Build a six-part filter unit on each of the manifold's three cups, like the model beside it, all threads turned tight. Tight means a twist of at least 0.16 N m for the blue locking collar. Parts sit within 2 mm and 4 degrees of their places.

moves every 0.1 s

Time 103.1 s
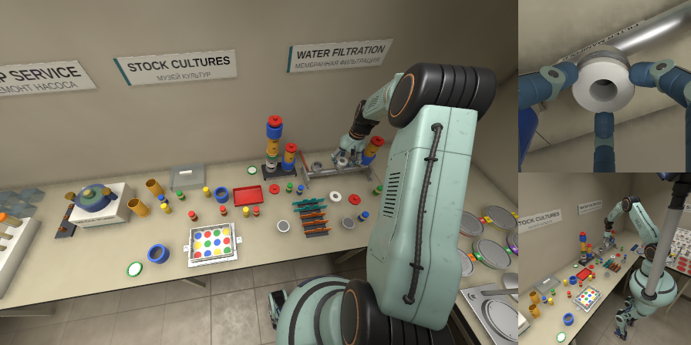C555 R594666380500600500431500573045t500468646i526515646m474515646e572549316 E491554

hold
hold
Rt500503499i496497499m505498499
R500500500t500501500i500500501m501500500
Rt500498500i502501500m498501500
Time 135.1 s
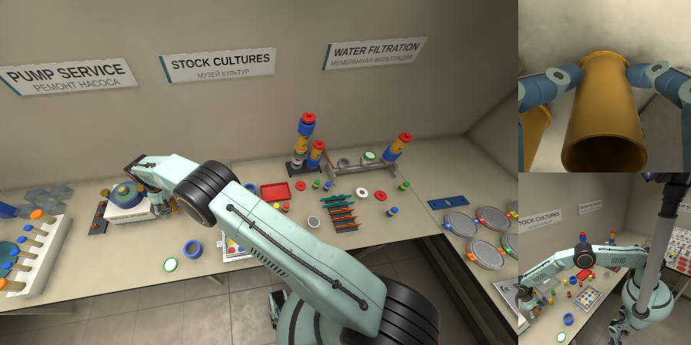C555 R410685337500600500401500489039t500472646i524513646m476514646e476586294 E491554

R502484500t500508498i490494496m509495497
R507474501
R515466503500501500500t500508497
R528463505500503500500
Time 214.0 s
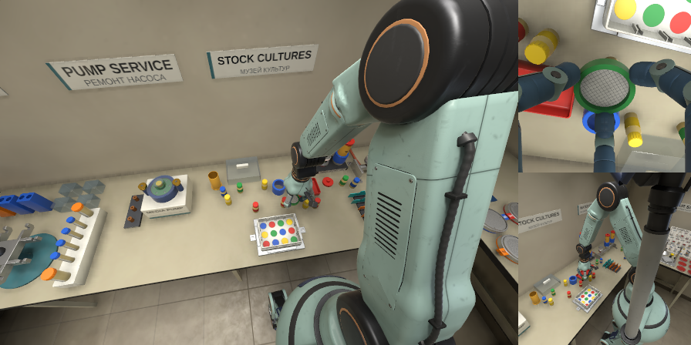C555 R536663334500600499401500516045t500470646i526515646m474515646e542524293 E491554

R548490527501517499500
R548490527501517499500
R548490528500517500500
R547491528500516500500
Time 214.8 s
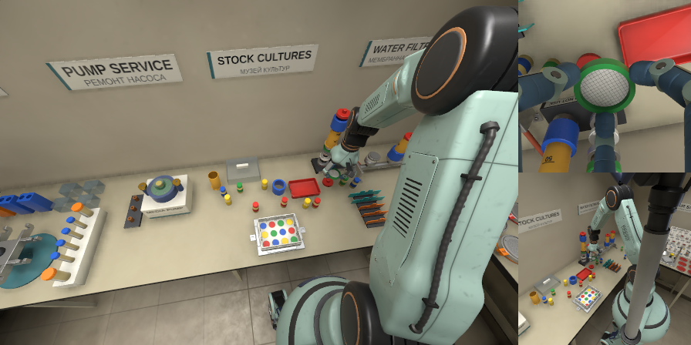C555 R578654357500600500420500561045t500470646i527515647m474515646e562528299 E491554

R548491526500514499500
R548491527500513499500
R548492527500512500500
R548493527500512500500
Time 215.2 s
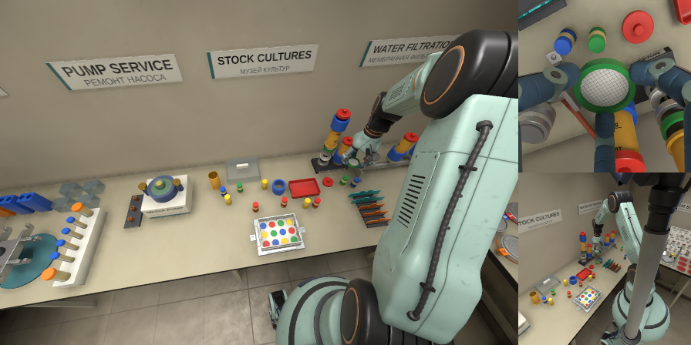C555 R599650368499600499434500575045t500470646i527515647m474515646e571535304 E491554

R548493527501511499500
R547493527501509499500
R545495526501507500500
R542497524500506500500i488494496m511494496
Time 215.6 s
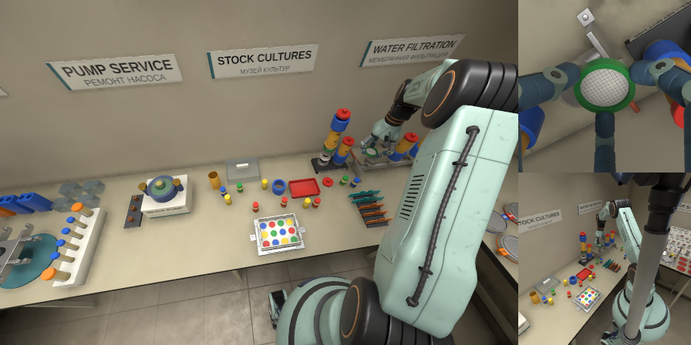C555 R619648379499600500444500583045t500470646i527515647m474515646e582545310 E491554

R536499520500504499500
R527501515501502499500
R517503510
R509504506
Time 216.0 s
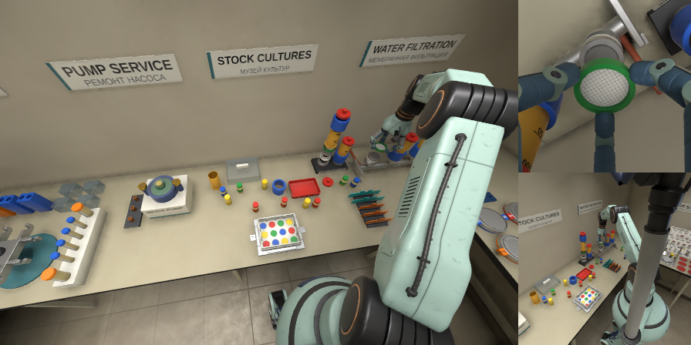C555 R629648385500600500447500585045t500470646i527515647m474515646e589556314 E491554

R504502502
hold
R500500500
hold
hold
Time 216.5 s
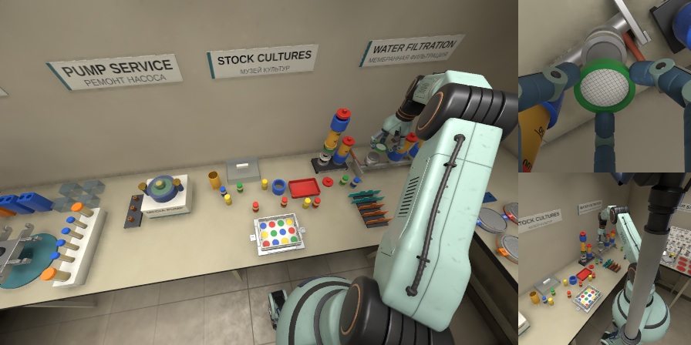C555 R630649385500600500447500585045t500470646i527515647m474515646e589557315 E491554

hold
R500506499500500501500
R500512499
R500518499500500501500
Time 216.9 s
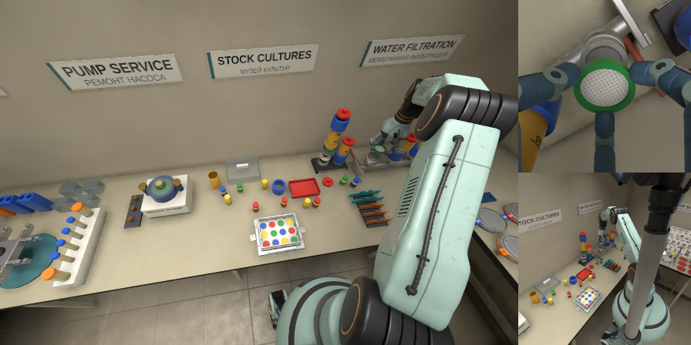C555 R630652385499600500447499585045t500470646i527515647m474515646e590558315 E491554

R500521499i487494495
R500519499500500501500
R500513500
R500508500
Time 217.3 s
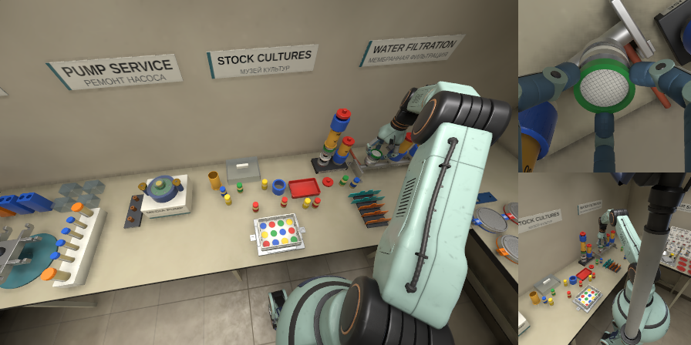C555 R630659385498600500447499585045t500470646i526515647m474515646e591562317 E491554

R500506500
R500504500
R500503500
hold
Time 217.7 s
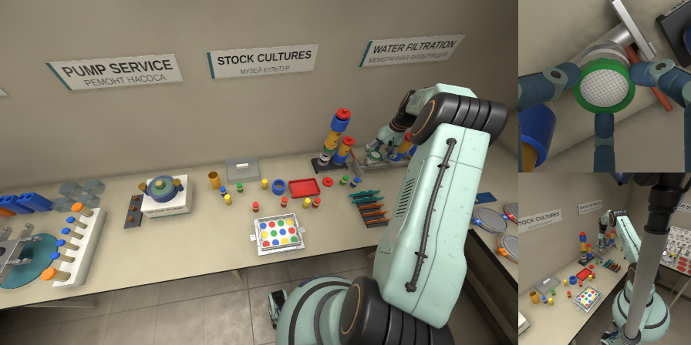C555 R630661385498600500447499585045t500470646i526515647m474515646e591563317 E491554

hold
Rt500506498i491495497m509495497
Rt500502499i497498499m503498499
Rt500499500i501501500m499501500
Rt500497500i503502500m497502500
Rt500495500i504502500m496502500
Rt500496500m497502500
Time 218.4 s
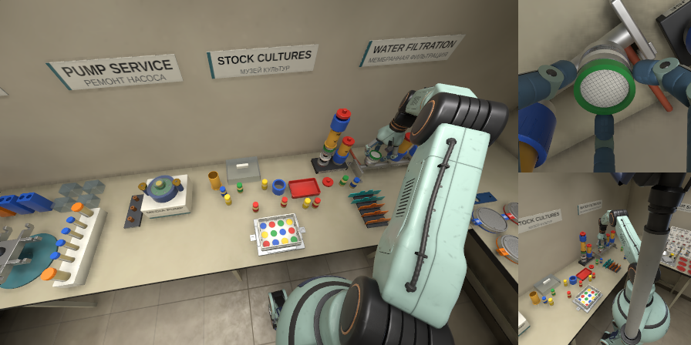C555 R630661385498600500447499585053t500466646i530517647m470517647e591563317 E491554

Ri503502500
Rm499501500
hold
Rt500499500
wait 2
R500498500
R500493500
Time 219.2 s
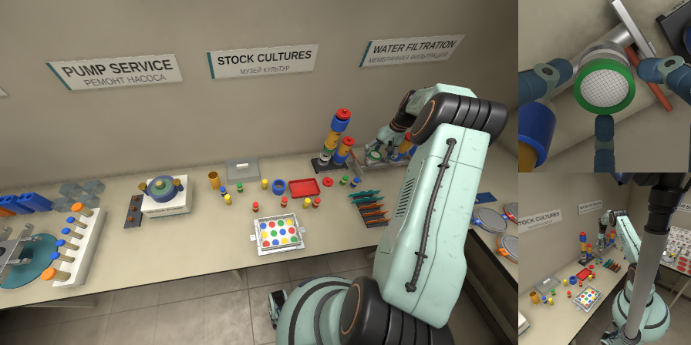C555 R630661385498600500447499585057t500463646i532519647m469518647e591563317 E491554

R498486499
R489481495
R477479490500499499500i499499500
R464482484500498499500t500503500i495497499m505497499
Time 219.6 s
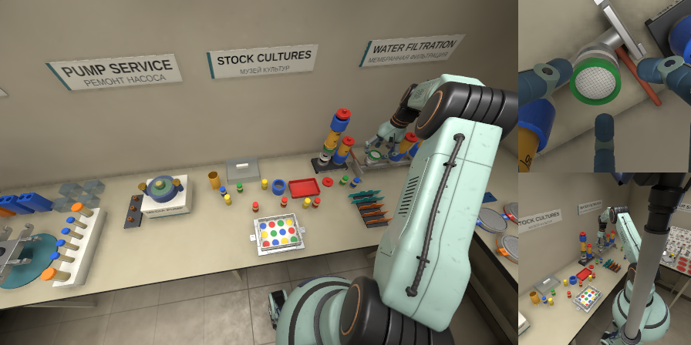C555 R625653383499600500446499584057t500463646i532519647m469518647e587554314 E491554

R455489480500497499500t500502501i498499500m501499500
R451494478499496500500t500503500i496497499m504498499
R450496478499495500500t500500501i501500500m499501500
R451498478499494500500
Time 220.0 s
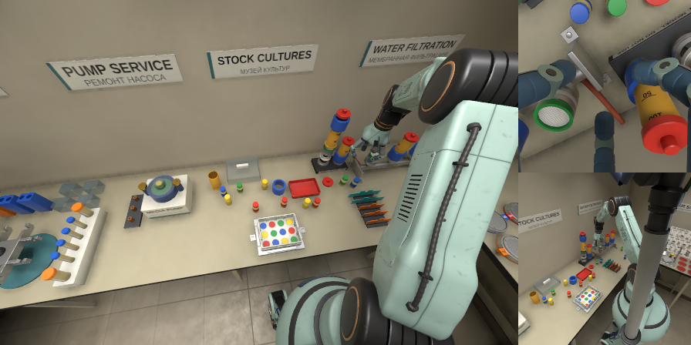C555 R605650374500600500441500581050t500466647i528516646m472516646e576540308 E491554

R452499478499494500500t500499500
R451500479500494500500
R451501479500493500500
R450502480499493500500
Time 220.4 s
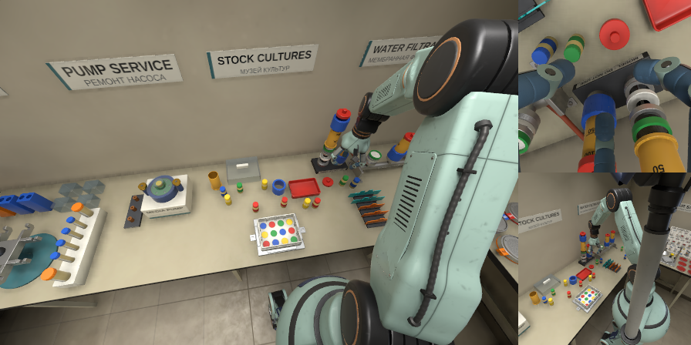C555 R584650365501600501434500575053t500465647i530517646m470517646e565531302 E491554

R450502482499493501500
R449502483499492501500
R448501485500492501500
R448501487500492501500
